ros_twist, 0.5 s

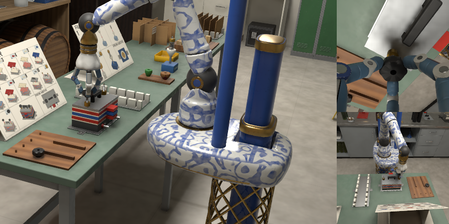R 451 126 1005, 0 0 -100, -100 -3 0, 32, tips 0 -23 146, 22 12 146, -21 12 145. Base. Camera -324 1637 1635, 27 -89 -38, -94 -32 8

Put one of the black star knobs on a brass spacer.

twist: {linear: {x: 0.000, y: 0.000, z: -0.028}, angular: {x: 0.00, y: 0.00, z: 0.00}}
gripper: {position: 0.017}
thumb: {thumb_x: 0.000, thumb_y: 0.001, thumb_z: 0.001}
index: {index_x: 0.000, index_y: 0.002, index_z: 0.001}
middle: {middle_x: -0.001, middle_y: -0.002, middle_z: 0.001}
cmd_vel: {linear: {x: 0.001, y: 0.000}, angular: {z: 0.001}}
